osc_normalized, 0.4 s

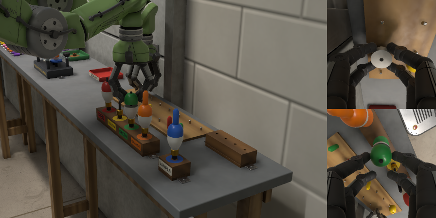R 442 -30 112, 0 -1 -100, -87 50 0, 33, tips 18 -25 146, 18 24 147, -18 17 145, -18 -18 145. L 625 225 32, 0 1 -100, -100 0 0, 16, tips 19 16 146, 18 -16 146, -18 -16 146, -18 16 146. Base. Camera -74 -1001 500, 50 79 -36, 85 -53 2

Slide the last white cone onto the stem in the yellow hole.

[0.003, -0.003, -0.038, 0.000, 0.000, 0.000, 0.38, 0.000, -0.033, 0.004, 0.000, 0.041, 0.005, 0.000, 0.026, 0.001, 0.000, -0.026, 0.001, -0.055, -0.053, 0.274, 0.000, 0.000, 0.000, 0.99, 0.000, 0.000, 0.000, 0.000, 0.000, 0.000, 0.000, 0.000, 0.000, 0.000, 0.006, 0.002, 0.000, 0.000, 0.000]
